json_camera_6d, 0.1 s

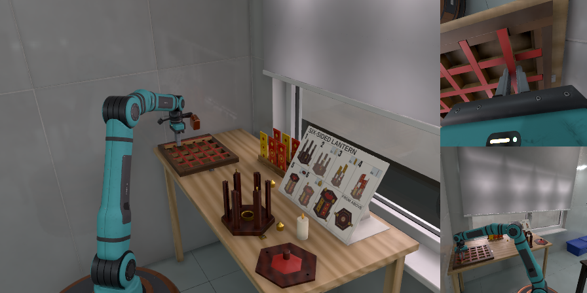R -227 -18 2065, 3 92 38, -41 -34 85, 13. Base. Camera 833, -6 -92 -40
{"arm": {"position": [-0.227, -0.018, 2.065], "rotation": [-0.910, 0.184, -0.371, -0.413, -0.338, 0.846], "gripper": 0.013}, "base": [0.000, 0.000, 0.000]}

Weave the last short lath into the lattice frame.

{"arm": {"position": [-0.226, -0.007, 2.070], "rotation": [-0.909, 0.206, -0.362, -0.414, -0.340, 0.845], "gripper": 0.000}, "base": [0.000, 0.000, 0.000]}
